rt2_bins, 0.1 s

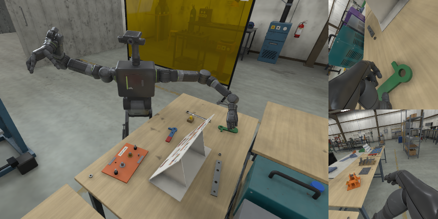R 364 -446 467, 63 38 -68, 62 -78 13, 96, tips 15 -12 123, 21 106 124, 4 106 125, -13 107 122, -28 104 102. L 353 690 19, 12 22 -97, -88 48 0, 24, tips 16 -20 107, 16 -74 108, 6 -44 74, -10 -40 66, -22 -39 60. Base. Camera 1277 63 818, -82 11 -56, 10 99 6

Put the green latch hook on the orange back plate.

0 128 128 128 128 128 128 0 128 128 128 128 128 128 128 128 128 128 128 128 128 128 128 128 128 122 128 128 128 199 128 126 128 129 130 128 128 128 128 128 128 128 128 128 128 128 128 128
